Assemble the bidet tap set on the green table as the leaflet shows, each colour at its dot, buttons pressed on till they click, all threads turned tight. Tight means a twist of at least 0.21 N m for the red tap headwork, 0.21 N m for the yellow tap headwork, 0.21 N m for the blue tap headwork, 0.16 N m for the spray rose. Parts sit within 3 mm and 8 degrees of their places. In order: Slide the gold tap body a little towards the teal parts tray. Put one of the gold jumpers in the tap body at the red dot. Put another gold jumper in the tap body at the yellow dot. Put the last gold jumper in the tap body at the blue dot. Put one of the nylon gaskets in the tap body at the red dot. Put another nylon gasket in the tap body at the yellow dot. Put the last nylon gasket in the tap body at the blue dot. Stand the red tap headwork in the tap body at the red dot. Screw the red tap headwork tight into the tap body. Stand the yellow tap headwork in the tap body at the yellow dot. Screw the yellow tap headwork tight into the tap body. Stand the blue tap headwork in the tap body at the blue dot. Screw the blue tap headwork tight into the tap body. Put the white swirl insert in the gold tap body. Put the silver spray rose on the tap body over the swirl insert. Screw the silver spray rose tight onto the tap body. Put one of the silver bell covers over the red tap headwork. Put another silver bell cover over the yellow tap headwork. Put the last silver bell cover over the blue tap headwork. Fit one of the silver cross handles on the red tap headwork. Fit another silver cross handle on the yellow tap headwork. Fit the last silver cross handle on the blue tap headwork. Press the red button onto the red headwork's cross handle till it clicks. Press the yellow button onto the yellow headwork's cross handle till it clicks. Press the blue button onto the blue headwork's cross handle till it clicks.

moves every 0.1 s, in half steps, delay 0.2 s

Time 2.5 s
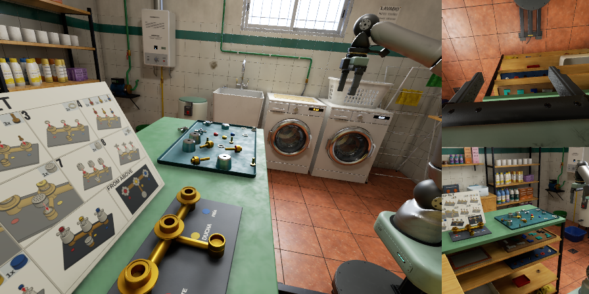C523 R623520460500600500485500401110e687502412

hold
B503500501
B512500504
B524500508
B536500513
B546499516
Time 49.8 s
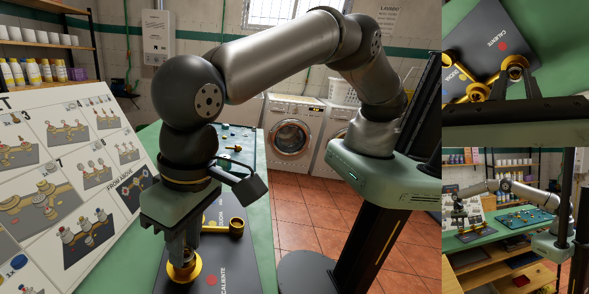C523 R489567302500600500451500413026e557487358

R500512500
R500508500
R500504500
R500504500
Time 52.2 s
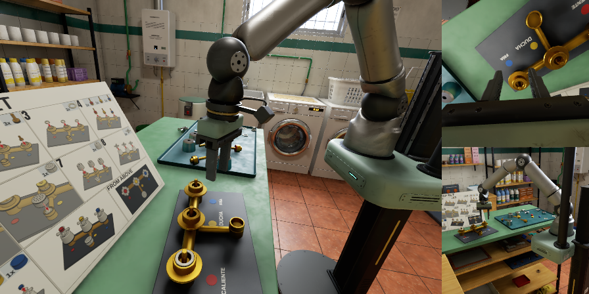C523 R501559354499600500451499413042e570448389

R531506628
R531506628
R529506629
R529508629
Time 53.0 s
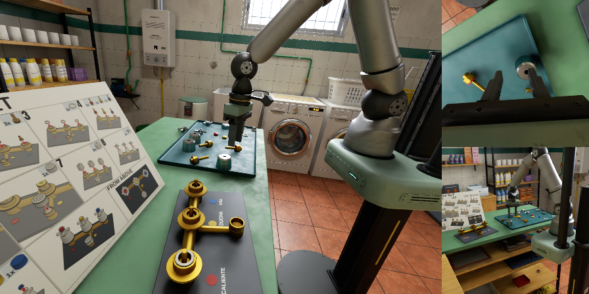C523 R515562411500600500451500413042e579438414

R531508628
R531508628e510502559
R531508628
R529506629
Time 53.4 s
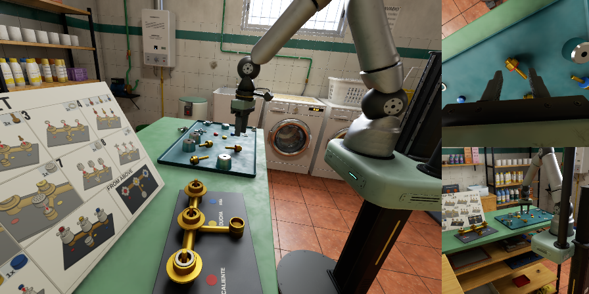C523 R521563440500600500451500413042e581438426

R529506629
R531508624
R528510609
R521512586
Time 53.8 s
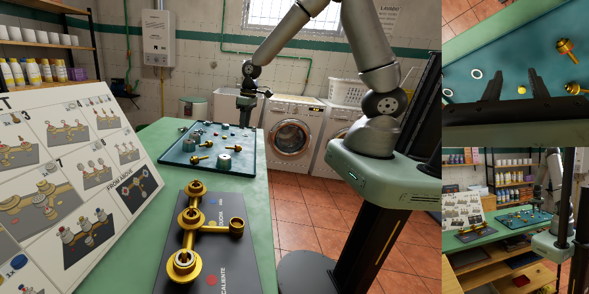C523 R528565468500600500451500413042e582441439

R514518558
R507522535
R503514514
hold
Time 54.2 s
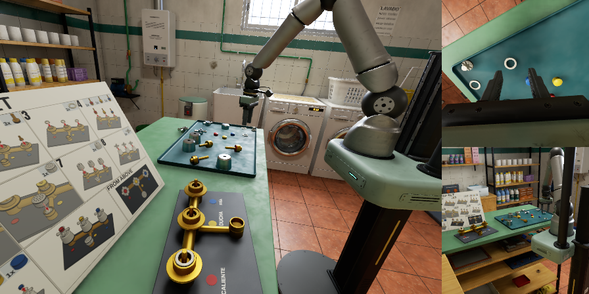C523 R532568485500600500451500413042e581444447

hold
hold
R500518500
R500536500
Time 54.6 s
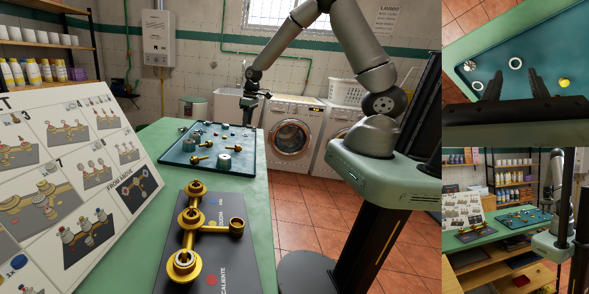C523 R532569486500600500451500413042e581445448

R498544500
R500542500
R500532500
R500522500
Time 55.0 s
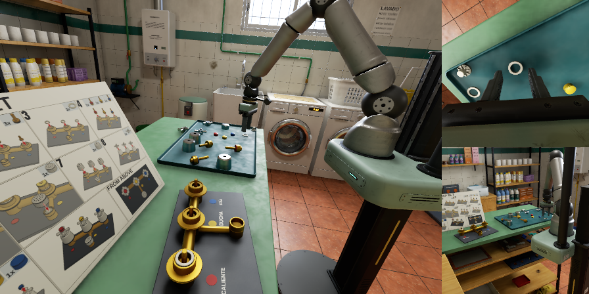C523 R532577486500600500451500413042e578448450

R500514500
R500510500
hold
hold
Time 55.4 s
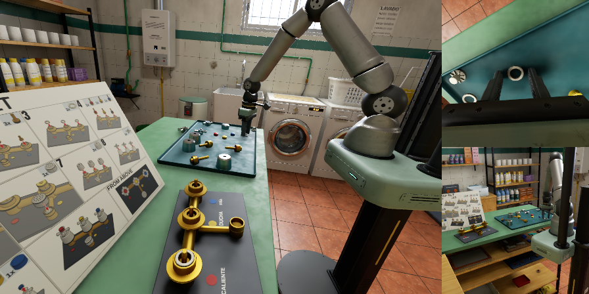C523 R532582486500600500451500413042e575451452

R500500500500500500460
R500500500500500500460
R500500500500500500466
hold
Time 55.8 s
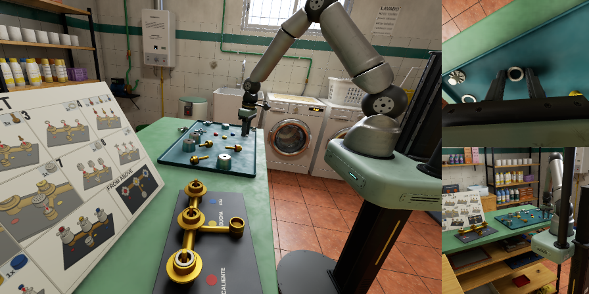C523 R532582486500600500451500413027e575451452

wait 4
R495476483
R488454462
R482456428
R472470400
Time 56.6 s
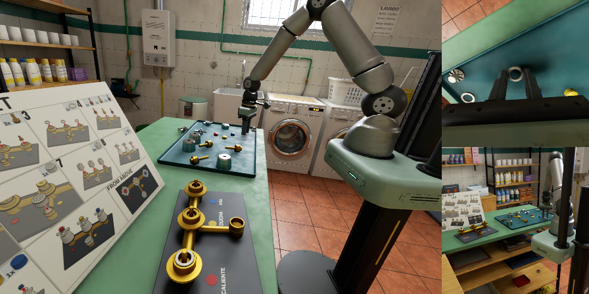C523 R531577482500600500451500413026e577448448

R467478382
R466482378
R466486380
R466486380
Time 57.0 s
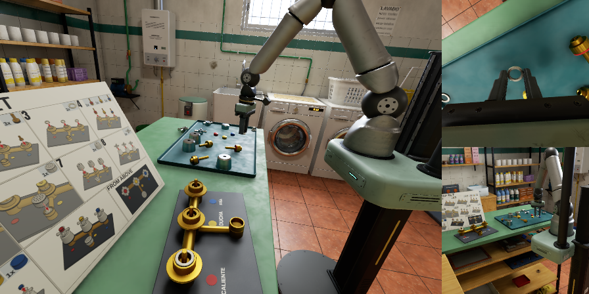C523 R525572461500600500451500413026e577443437

R466484380
R466484378
R464486379
R464486381
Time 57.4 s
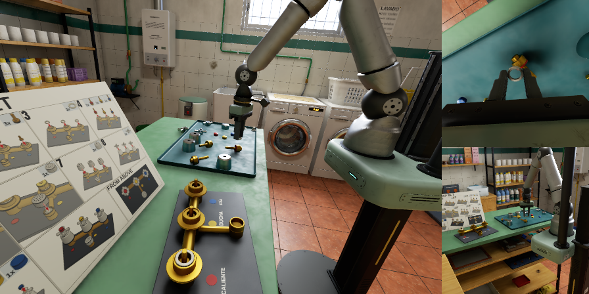C523 R517568431500600500451500413026e575441420

R466486380
R466486378
R466484380
R466484380
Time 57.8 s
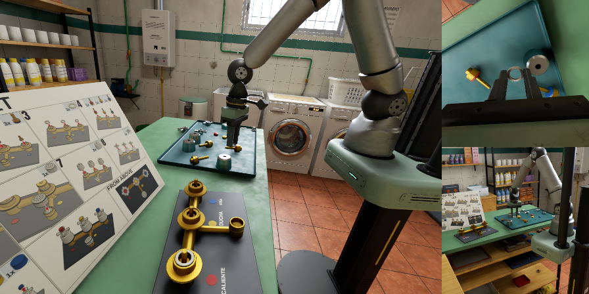C523 R510565407500600500451500413026e574441411

R466486380
R464486379e481522455
R466486378
R466484380
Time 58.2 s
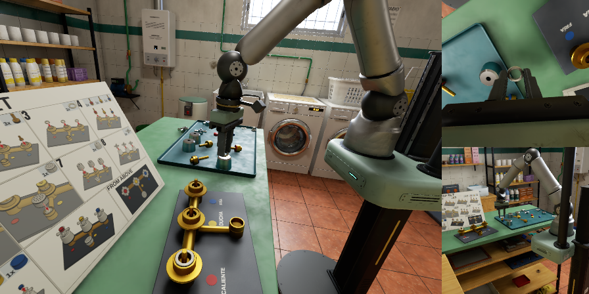C523 R502561377500600500451500413026e570446396

R466484378
R464486381
R466494380
R467502384
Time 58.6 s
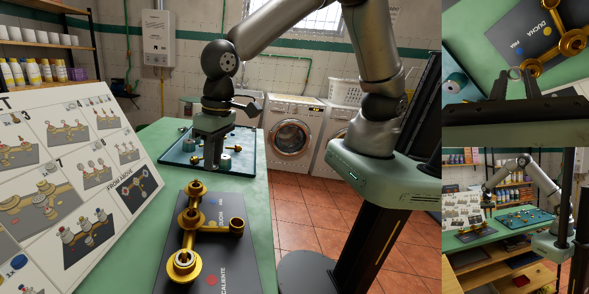C523 R494558350500600500451500413026e565454384

R473518405
R481534432
R488540462
R495536485
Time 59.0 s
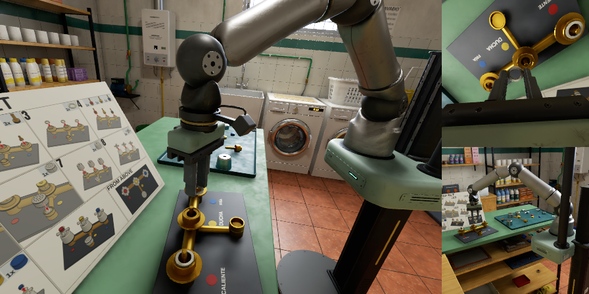C523 R489561329500600500451500413026e559467372

R497520496
hold
hold
hold
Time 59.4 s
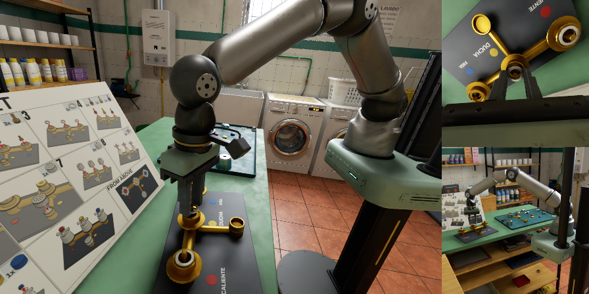C523 R488566327500600500451500413026e558470371

R500502502
R500508502
R500510502
R500510502
R500508500
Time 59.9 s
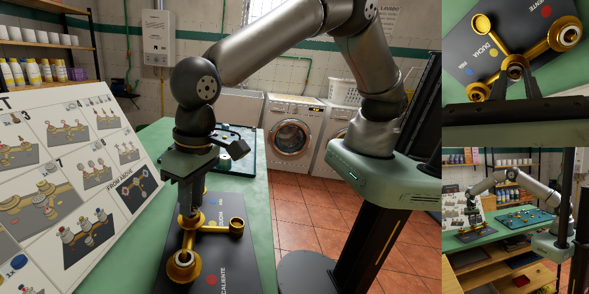C523 R488568327500600500451500413026e558471371

R500508500
R500506500
hold
hold
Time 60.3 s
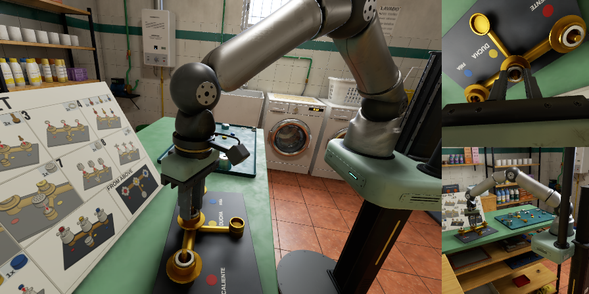C523 R488569327500600500451500413026e557471371

R500504500500500500513
hold
hold
R500498500
hold
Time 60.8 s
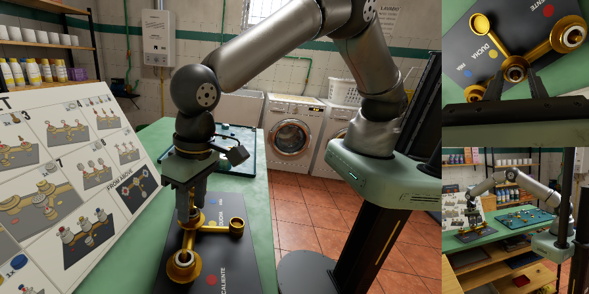C523 R488570327500600500451500413039e557472370

hold
R501472506500504500503
R503444518500510500500
R514440552500514500500
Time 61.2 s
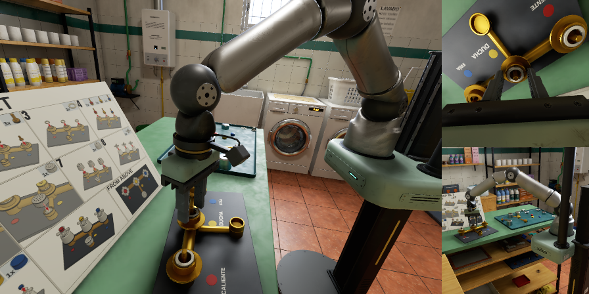C523 R488569328500600500451500413039e558470371

R522454589500516500500
R526474613500518500500
R529494619500518500500
R531504618500518498500
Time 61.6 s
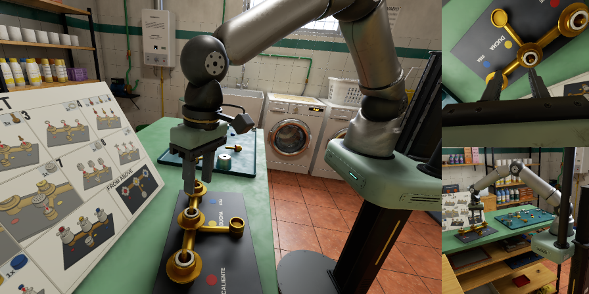C523 R491557342499600500441499419042e565456380

R530506620502518498500
R530506620502520500500
R530506620500520500500
R530506620500520498500
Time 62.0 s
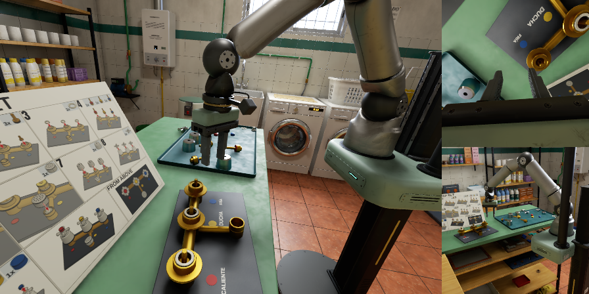C523 R498558369500600500430500428042e570447392

R530508620500520498500
R529506619502520500500
R530506620502520500500
R530506620500522500500
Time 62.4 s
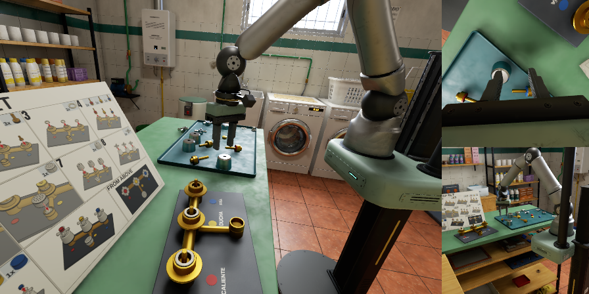C523 R504560392500600499421499438042e573443400

R530506620500522500500
R532506620500522500500
R530508620500522500500
R530506620502520500500
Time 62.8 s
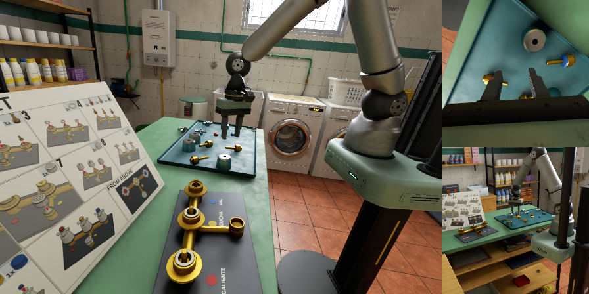C523 R511561422500600500411500454042e576440413

R530506620502520498500
R529506619500522500500
R530508620500522500500
R530508620500520500500
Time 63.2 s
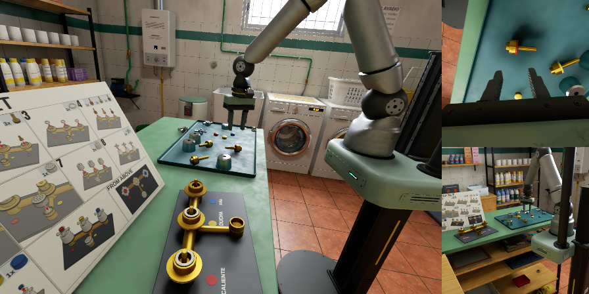C523 R518562449500600500405500469042e576440423

R530506620502520500500
R530506620502520500500
R529506619500520500500
R530506620500518500500
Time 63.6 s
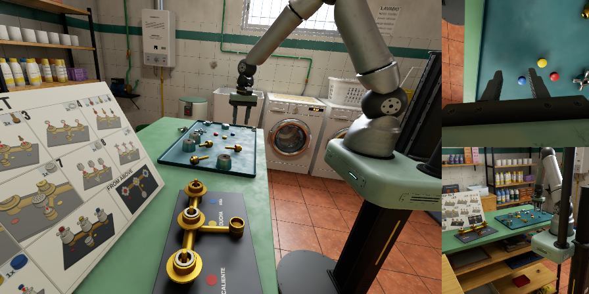C523 R524564476500600500401500485042e574444435

R529508617500518500500e499528565
R523510597500518500500
R519512578502518500500
R512516551502518500500
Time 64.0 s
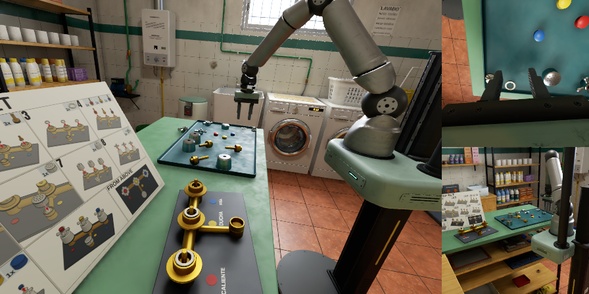C523 R531566502500600499400500499042e573450448

R508520529500516500500
R505514513
hold
hold
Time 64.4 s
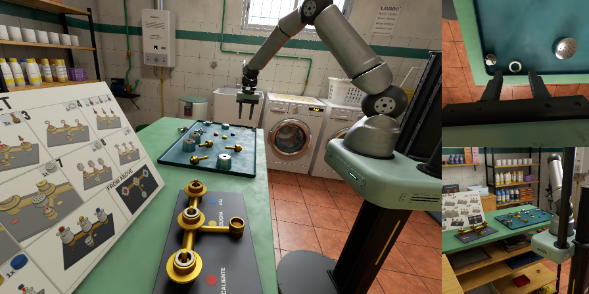C523 R533569512501600499401501511042e572454453

R500518498
R500538498
R500544500
R500540500
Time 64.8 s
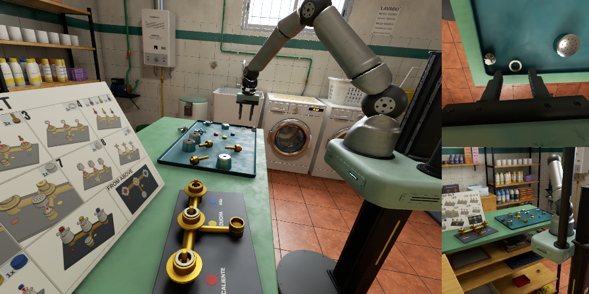C523 R533572512500600500401500511042e570456454

R500532500
R500524500
R500514500
R500508500
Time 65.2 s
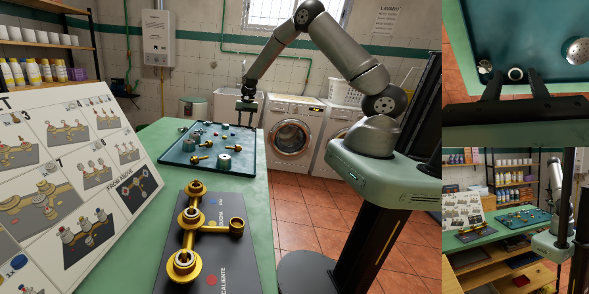C523 R533580512501600500401501511042e568459456

R500504500
hold
R500500500500500502460
R500500500500500500460
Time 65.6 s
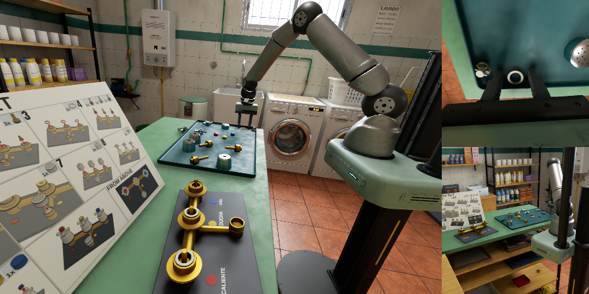C523 R533582512500600500401500511042e568460457

R500500500500500500460
R500500500500500500490
R500500500500500500490
R500500500500500500490
